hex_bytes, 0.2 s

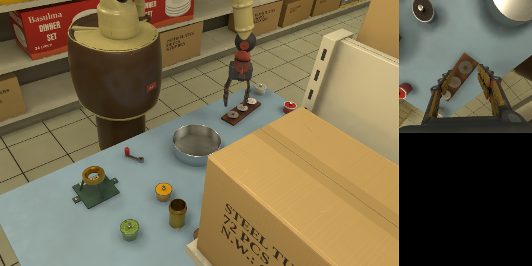R 222 872 1271, 0 100 0, -100 0 3, 67. Base. Camera 977, 5 64 77, 100 -8 0

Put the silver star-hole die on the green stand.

7F480783B8008008007DA800800800
